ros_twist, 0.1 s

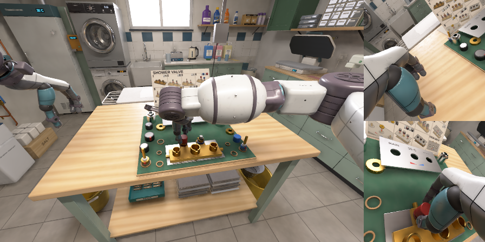R 717 -102 79, 0 0 -100, 79 -61 0, 19, tips 20 31 153, 23 84 154, 9 56 79. L 722 319 235, 0 -1 -100, -98 18 -1, 75, tips 21 -11 154, 30 -105 155, 6 -106 154. Base. Head -10 33. Camera 239 -14 482, 83 -14 -55, -17 -99 0

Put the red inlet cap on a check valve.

right_twist: {linear: {x: -0.009, y: 0.002, z: 0.007}, angular: {x: 0.00, y: 0.01, z: 1.99}}
right_gripper: {position: 0.022}
right_thumb: {thumb_x: 0.003, thumb_y: -0.031, thumb_z: -0.001}
right_index: {index_x: 0.000, index_y: 0.021, index_z: -0.002}
right_middle: {middle_x: 0.000, middle_y: 0.000, middle_z: 0.000}
left_twist: {linear: {x: 0.000, y: 0.000, z: 0.000}, angular: {x: 0.00, y: 0.00, z: 0.00}}
left_gripper: {position: 0.075}
left_thumb: {thumb_x: 0.000, thumb_y: 0.000, thumb_z: 0.000}
left_index: {index_x: 0.000, index_y: 0.000, index_z: 0.000}
left_middle: {middle_x: 0.000, middle_y: 0.000, middle_z: 0.000}
cmd_vel: {linear: {x: 0.000, y: 0.000}, angular: {z: 0.00}}
head: {pan: 0.00, tilt: 0.00}
